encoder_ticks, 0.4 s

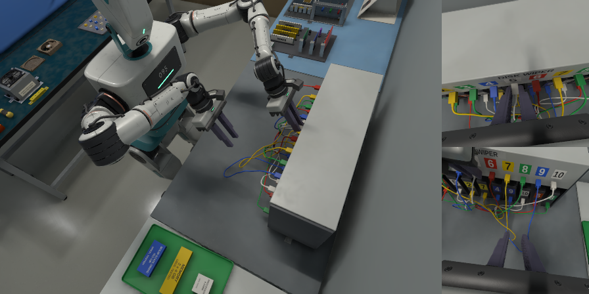R joints 125 26 -108 124 87 -74 98, 430 -69 198, 48 0 -88, 0 -100 0, 30. L joints 107 21 -103 85 80 -72 66, 618 85 183, 49 0 -87, 0 -100 0, 16. Torso joints 321. Base. Camera 712 -481 968, -33 41 -85, 88 46 -13
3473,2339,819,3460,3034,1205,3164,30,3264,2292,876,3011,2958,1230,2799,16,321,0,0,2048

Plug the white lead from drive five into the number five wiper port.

3473,2340,819,3459,3034,1205,3163,30,3265,2306,881,3036,2943,1233,2814,0,321,1,0,2047
